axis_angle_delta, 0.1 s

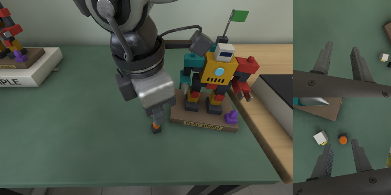R 307 20 71, 10 -18 -98, -88 -48 0, 32. L 475 135 159, 27 -26 -93, -70 -72 0, 32. Base. Head 8 45. Camera 121 11 297, 70 10 -70, 14 -99 0

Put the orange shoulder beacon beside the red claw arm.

right position: 0.0 -0.1 -1.3; rotation: 0.00 0.00 1.00 0.5
left position: 0.0 0.0 0.0; rotation: -0.05 0.13 -0.99 0.2
base: 0.0 0.0 0.0
head: 0.0 -0.1
